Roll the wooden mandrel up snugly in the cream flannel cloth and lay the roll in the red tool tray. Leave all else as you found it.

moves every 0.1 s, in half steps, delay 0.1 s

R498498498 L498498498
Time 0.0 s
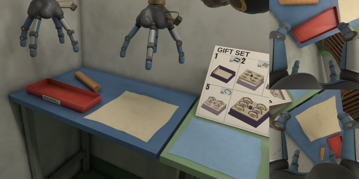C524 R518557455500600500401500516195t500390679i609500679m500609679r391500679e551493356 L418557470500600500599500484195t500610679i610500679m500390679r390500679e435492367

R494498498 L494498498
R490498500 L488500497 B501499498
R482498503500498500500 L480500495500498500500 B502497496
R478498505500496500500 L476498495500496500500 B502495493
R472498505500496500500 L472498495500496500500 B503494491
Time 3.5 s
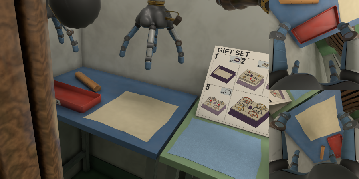C524 R518557455500600500401499516195t500390679i609500679m500609679r391500679e571496365 L418557470500600500599500484195t500610679i610500679m500390679r390500679e467509381

R498498498
hold
L500500498
hold
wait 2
R501506484500498500500t500505500i495500500m500495500r505500500 L507514514500516500500t500494500i494500500m500506500r506500500e503498512
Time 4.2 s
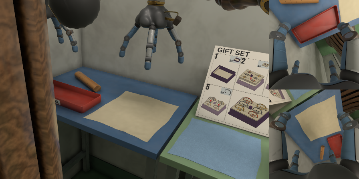C524 R518557455500600500401499516195t500390679i609500679m500609679r391500679e571496365 L417557470500600500599500484195t500610679i610500679m500390679r390500679e467509381

R505516468500494500500t500511500i489500500m500489500r511500500 L517528529500530500500t500489500i489500500m500511500r511500500e503496520
R510526454500492500500t500511500i489500500m500489500r511500500 L522532537500536500500t500489500i488500500m500512500r512500500e489506519
R513530443500490500500t500509500i489500500m500489500r511500500 L522532537502538500500t500492500i489500500m500511500r511500500
R513532439500488500500t500506500i489500500m500489500r511500500 L520534537502538500500t500494500i489500500m500511500r511500500
R511532437500488500500t500505500i489500500m500489500r511500500 L522534537502538498500t500495500i489500500m500511500r511500500
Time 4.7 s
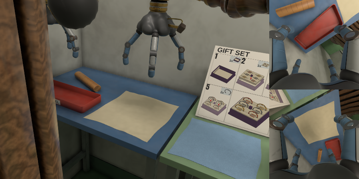C524 R520563444499600501400499509170t500404679i594500679m500594679r405500679e574500352 L422565479499600499590500456170t500596679i594500679m500406679r406500679e462512385

R511534437498488500500t500506500i489500500m500489500r511500500 L522534537502538498500t500494500i489500500m500511500r511500500
R513534439498490498500t500507500i489500500m500489500r511500500 L520534537502538500500t500493500i489500500m500511500r511500500
R513534441498490498500t500508500i489500500m500489500r511500500 L522534539502538500500t500492500i489500500m500511500r511500500
R513534441498488500500t500508500i489500500m500489500r511500500 L522534539502536498500t500491500i489500500m500511500r511500500
R513532439498488500500t500509500i489500500m500489500r511500500 L520532539502536498500t500491500i488500500m500512500r512500500
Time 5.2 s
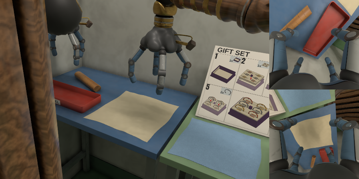C524 R524573428500600501400500499142t500415679i577500679m500577679r423500679e578502337 L429574489499600499569500427142t500585679i577500679m500423679r423500679e452516390

R513532439498490500500t500509500i489500500m500489500r511500500 L522532537502538498500t500491500i488500500m500512500r512500500
R511532437498490500500t500509500i488500500m500488500r512500500 L520534537502538498500t500491500i488500500m500512500r512500500
R513534439500488500500t500509500i488500500m500488500r512500500 L522534539502538498500t500491500i488500500m500512500r512500500
R513534439500488500500t500510500i488500500m500488500r512500500 L520532539504538500500t500489500i495500500m500505500r505500500
R513532439498488500500t500512500i487500500m500487500r513500500 L522532539504538500500t500488500i495500500m500505500r505500500
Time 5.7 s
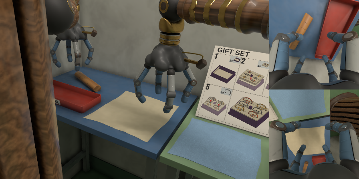C524 R527582412500600501401500487110t500430679i560500679m500560679r440500679e585499323 L435584500500600499539499408109t500570679i559500679m500441679r441500679e448516398

R513532439498490500500t500512500i487500500m500487500r513500500 L522532539502536498500t500488500i496500500m500504500r504500500
R511532441498490500500t500513500i487500500m500487500r513500500 L520532541502536498500t500497499i493500499m500507499r507500499
R511532443498490500500t500513499i487500499m500487499r513500499 L520532541502538498500t500490497i482500495m500518495r518500495
R510528448500490500500t500513499i494500499m500494499r506500499 L520532539502538500500t500498499i498500499m500502499r502500499
R508522458500492500500t500513500i494500500m500494500r506500500 L520530537504534500500t500491499i493500499m500507499r507500499
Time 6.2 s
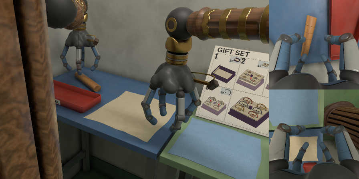C524 R531592396500600500403500478070t500450679i540500679m500540679r460500679e591494314 L441594511500600499504499400081t500554677i546500677m500454677r454500677e448513409

R505514470498494500500t500512500i496500500m500496500r504500500 L517524531504530498500t500501501i509500502m500491502r491500502
R503506484t500502499i494500498m500494498r506500498 L509514518502518498500
Rt500509496i483500493m500483493r517500493 L502504506502506500500
R498500500500500500500t500501500i499500500m500499500r501500500
Rt500507499i493500498m500493498r507500498 Lt500501501
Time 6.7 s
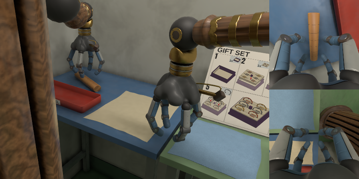C524 R532594391500600500403500474043t500465677i528500675m500528675r472500675e592492312 L444598517500600500486500401088t500554678i554500678m500446678r446500678e448512413

Rt500511496i487500494m500487494r513500494
Rt500497501i505500502m500505502r495500502
R496498498t500494503i511500505m500511505r489500505
R496496498 L498498498
Ri506500502m500506502r494500502
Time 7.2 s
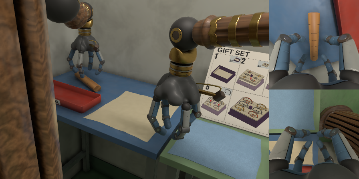C524 R532594391500600500403500474047t500465678i532500678m500532678r468500678e592492312 L444598517500600500486500401090t500555679i554500678m500446678r446500678e448512413

hold
hold
L496524498
L494548498
R498500500 L496554498
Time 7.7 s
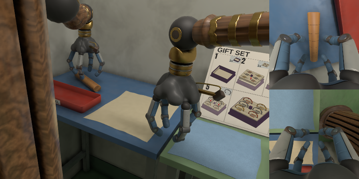C524 R532594391500600500403500474051t500464679i535500679m500535679r465500679e592492312 L444603516500600500486500401090t500555679i554500678m500446678r446500678e447512414

L498546498
L496534498
L498524498
L498512498
Lm500499501
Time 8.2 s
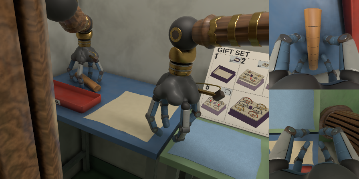C524 R532594391500600500403500474051t500464679i535500679m500535679r465500679e592492312 L443612516500600500486500401090t500555679i554500678m500446678r446500678e446511417

Li501500501r499500501
hold
Lt500497500i499500501m500502501r502500501
L498498498t500491499i493500500m500507500r507500500
L498494496t500487500i488500500m500512500r512500500
L500492498t500488500i488500500m500513500r512500500
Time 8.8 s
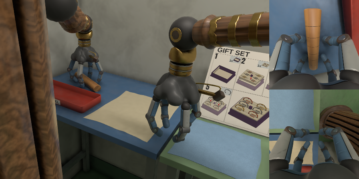C524 R532594391500600500403500474051t500464679i535500679m500535679r465500679e592493312 L443611516500600500486500401075t500547679i548500679m500452679r452500679e446512416

Lt500490500i489500500m500511500r511500500
L498496498t500497499i495500499m500505499r505500499
Lt500495498i492500497m500508497r508500497
Lt500493496i489501495m499511495r510499495
Lt500493497i490502496
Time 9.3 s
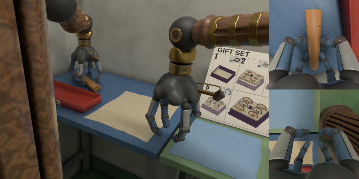C524 R532594391500600500403500474051t500464679i535500679m500535679r465500679e592492312 L443611516500600500486500401059t500539678i540498678m501461678r461502678e446512416

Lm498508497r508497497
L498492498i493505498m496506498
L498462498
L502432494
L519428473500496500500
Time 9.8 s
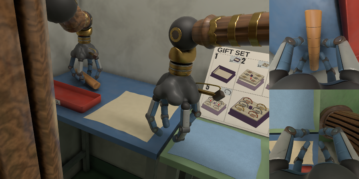C524 R532594391500600500403500474051t500464679i535500679m500535679r465500679e592492312 L444603516500600501486501401057t500539678i538498678m502463677r462502677e446513413

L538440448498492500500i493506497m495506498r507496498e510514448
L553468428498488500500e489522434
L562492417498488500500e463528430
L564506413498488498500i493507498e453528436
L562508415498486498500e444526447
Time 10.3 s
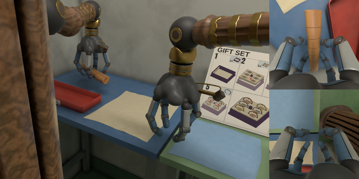C524 R532594391500600500403500474051t500464679i535500679m500535679r465500679e592492312 L458596498500600501496501400050t500535676i534503676m498466676r466499676e439520395

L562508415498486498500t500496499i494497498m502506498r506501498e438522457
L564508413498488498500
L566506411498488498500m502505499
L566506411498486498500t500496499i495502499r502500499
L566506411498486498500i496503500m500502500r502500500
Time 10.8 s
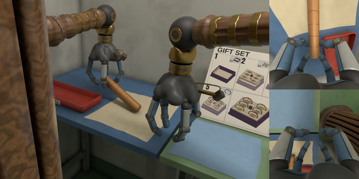C524 R532594391500600500403500474051t500464679i535500679m500535679r465500679e592493312 L476597475499600502508502400041t500532676i531499675m500472675r472500674e420524385

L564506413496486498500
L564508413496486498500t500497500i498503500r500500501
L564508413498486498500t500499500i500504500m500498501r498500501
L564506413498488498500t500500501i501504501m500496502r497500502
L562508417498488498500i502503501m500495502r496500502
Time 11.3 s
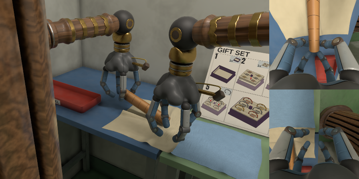C524 R532594391500600500403500474051t500464679i535500679m500535679r465500679e592493312 L494599451500600501521501402042t500533677i531500677m500472676r471500676e413525384

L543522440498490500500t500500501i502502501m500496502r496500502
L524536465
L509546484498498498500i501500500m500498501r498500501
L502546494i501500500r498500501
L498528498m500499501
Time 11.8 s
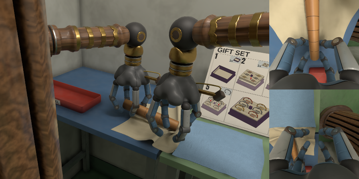C524 R532594391500600500403500474051t500464679i535500679m500535679r465500679e592493312 L501609442499600500526500404046t500533678i534500678m500467678r466500678e416525383

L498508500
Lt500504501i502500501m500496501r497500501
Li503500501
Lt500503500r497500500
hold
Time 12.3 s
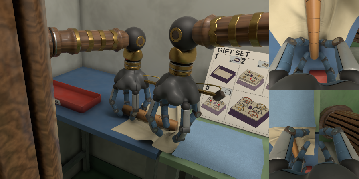C524 R532594391500600500403500474051t500464679i535500679m500535679r465500679e592493312 L501610442500600500526500403054t500537679i537500679m500463679r463500679e416525383

Lr500500499
L498496500t500502500i502500500m500498500r498500500
L498474498t500508500i507500500m500492500r493500500
L500450498t500513500i512500500m500487500r487500501
L520444489t500515500i515500500m500485500r485500500
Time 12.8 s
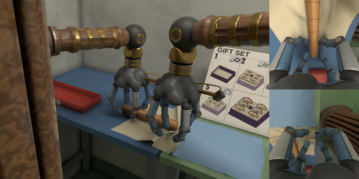C524 R532594391500600500403500474051t500464679i535500679m500535679r465500679e592493312 L501605442500600500526500403069t500545679i544500679m500456679r456500679e415525383

L541454476m500489500r489500500
L562472465500498500500
L570488461
L564496463
L549496472
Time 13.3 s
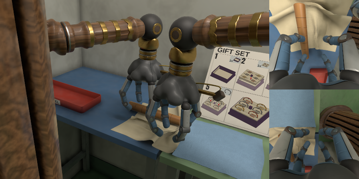C524 R532594391500600500403500474051t500464679i535500679m500535679r465500679e592493312 L517599434500600500527500404090t500555679i555500679m500446679r445500679e427524380

L525496485
L506498494
hold
Rr497502501 L500496496502498500500t500502500
Rr496503501
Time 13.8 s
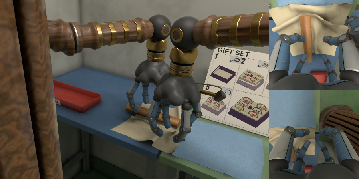C524 R532594391499600500403500475051t500464679i535500679m500535679r467498678e592492311 L520598432500600500527500404088t500553679i555500679m500445679r445500679e429523380

Lt500503500
Rr495503501
Rr494503501
Rr494503501 Lt500503500
Rr494503501 Lt500504500
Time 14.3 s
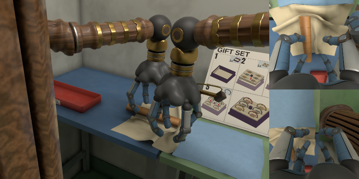C524 R532594390499600501403499475051t500464679i535500679m500535679r467499679e592492311 L520598432500600500527500404088t500553679i555500679m500445679r445500679e429523380

L500498496
Rr494503501 L504500510500500500500
L512504536500502500500
Rr495502500 L512522544500504502500
Rr501499499 L505548532t500499500
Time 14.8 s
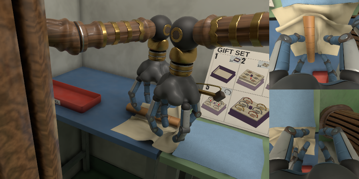C524 R532594391500600500403500474051t500464679i535500679m500535679r461502680e592493312 L522601438500600499525499403092t500557679i555500679m500445679r445500679e436522380

Rr504498499 L499556514502500500500t500498500
L496544504t500498500e512498497
L494524500e508498496
L496508498
hold
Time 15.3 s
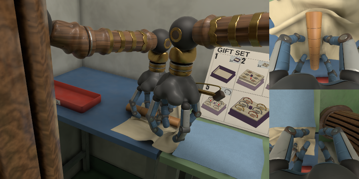C524 R532594391500600500403500474051t500464679i535500679m500535679r464500679e592493312 L523611440500600500525500403090t500555679i555500679m500445679r445500679e439521380

hold
hold
Lt500495500i494500500m500506500r506500500
L498498498t500489500i488500500m500511500r511500500
Lt500488500i487500500m500512500r512500500
Lt500488500i487500500m500512500r512500500
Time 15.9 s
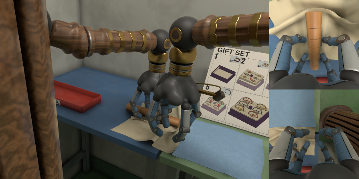C524 R532594391500600500403500474051t500464679i535500679m500535679r465500679e592493312 L523611440500600500525500403071t500545679i545500679m500455679r454500679e439521380

Lt500498500i496500499m500504499r504500499
Lt500495498i491500497m500509497r509500497
Lt500491496i486501494m499513495r513499495
Lt500490497i486501495m499513496r513499496
L498482498
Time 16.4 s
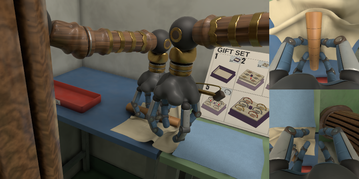C524 R532594391500600500403500474051t500464679i535500679m500535679r465500679e592493312 L523611440500600500525500403057t500539678i538497678m502462678r462502678e439521380

L498456498
L505446482
L516454451500498500500
L523474433500496500500
L525494431500494500500
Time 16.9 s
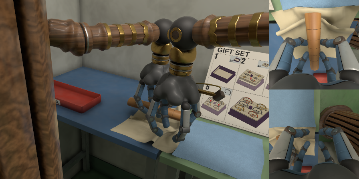C524 R532594391500600500403500474051t500464679i535500679m500535679r465500679e592493312 L526601431500600500526500404056t500539678i538496678m503463678r462503678e436522378

L518514445
L509528470
L501538488
L500540496
Rr500499501 L498530498
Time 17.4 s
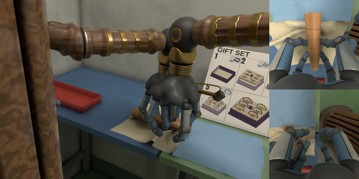C524 R532595391500600500404500474051t500464679i535500679m500535679r465501678e592493312 L529609423499600500528500404056t500539678i538496678m503463678r462503678e437522377

hold
hold
Rr500498500
L496500500
Rt500495500i506500500m500506500r493498500 L498482502
Rt500489500i511500500m500511500r486498499 L498450506
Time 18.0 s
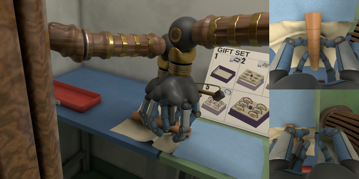C524 R532594391500600500404500474052t500464679i535500679m500535679r465500679e592493313 L529610423499600500528500404056t500539678i538496678m503463678r462503678e437522377

Rt500485500i516500500m500516500r479499499 L487436525
Rt500484500i517500500m500517500r475499498 L468448551
Rt500483500i518500500m500518500r479501499 L453470572
Rt500483500i518500500m500518500r479500499 L446484581500498500500
R498500506t500488500i514500500m500514500r484498500 L442492583
